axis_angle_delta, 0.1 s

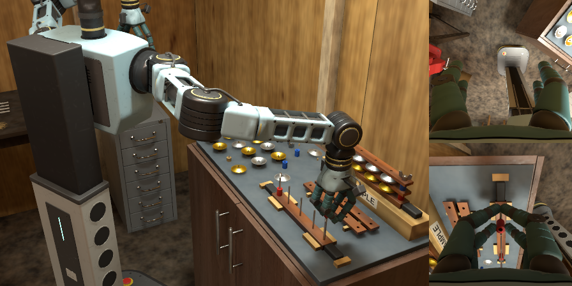R 124 -681 131, 0 0 -100, -86 50 0, 0, tips 19 -6 130, 19 7 130, -19 14 131, -19 -14 131. L 362 171 332, 0 0 -100, 0 -100 0, 112, tips 19 66 131, 19 -66 131, -19 -66 131, -19 66 131. Base. Camera -776 -1010 831, 70 53 -48, 59 -81 -2

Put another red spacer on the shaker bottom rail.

right position: -0.1 0.0 -0.4; thumb: 0.0 0.1 0.0; index: 0.0 -0.3 -0.1; middle: 0.0 -0.5 -0.1; ring: 0.0 0.5 -0.1
left position: 0.0 0.0 0.0; rotation: -0.76 -0.65 -0.07 0.1
base: 0.0 0.0 0.0
